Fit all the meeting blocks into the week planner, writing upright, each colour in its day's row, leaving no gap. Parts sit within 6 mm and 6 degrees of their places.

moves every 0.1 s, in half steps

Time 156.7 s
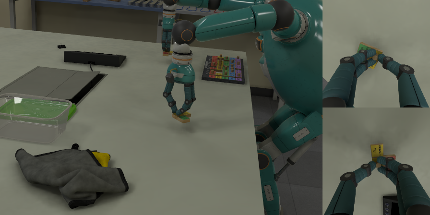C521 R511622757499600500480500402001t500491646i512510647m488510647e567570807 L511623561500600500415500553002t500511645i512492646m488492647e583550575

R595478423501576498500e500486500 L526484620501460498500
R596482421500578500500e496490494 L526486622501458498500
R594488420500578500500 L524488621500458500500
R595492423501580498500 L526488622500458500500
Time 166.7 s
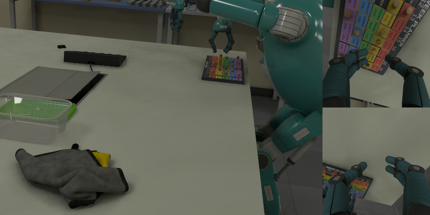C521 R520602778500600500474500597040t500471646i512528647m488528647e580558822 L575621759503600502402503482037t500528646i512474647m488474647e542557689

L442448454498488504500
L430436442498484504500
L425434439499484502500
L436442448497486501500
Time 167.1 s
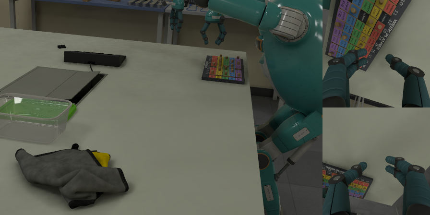C521 R520602778500600500474500597040t500471646i512528647m488528647e580558822 L562610748501600501404501473040t500529646i512472647m488472647e537550674

L456460462497490501500
L476478480
L492492494
L498498499499500502500
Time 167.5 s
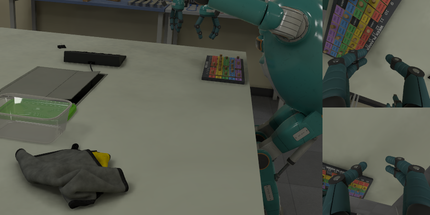C521 R520602778500600500474500597040t500471646i512528647m488528647e580558822 L554602741501600500406501467040t500529646i512472647m488472647e536547668

hold
hold
hold
hold
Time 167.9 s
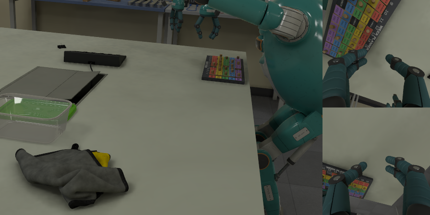C521 R520602778500600500474500597040t500471646i512528647m488528647e580558822 L554602741500600500406500467040t500529646i512472647m488472647e536546668

hold
hold
hold
hold
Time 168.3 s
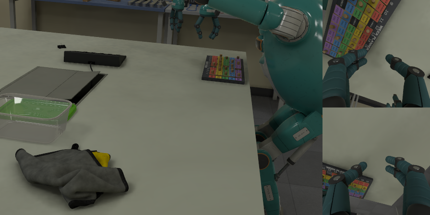C521 R520602778500600500474500597040t500471646i512528647m488528647e580558822 L554602741500600500406500467040t500529646i512472647m488472647e536546668

hold
hold
hold
hold
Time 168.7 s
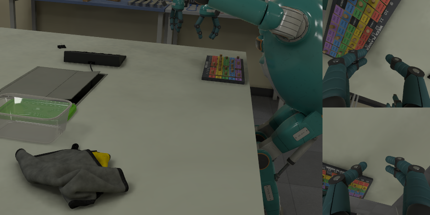C521 R520602778500600500474500597040t500471646i512528647m488528647e580558822 L554602741500600500406500467040t500529646i512472647m488472647e536547668

done
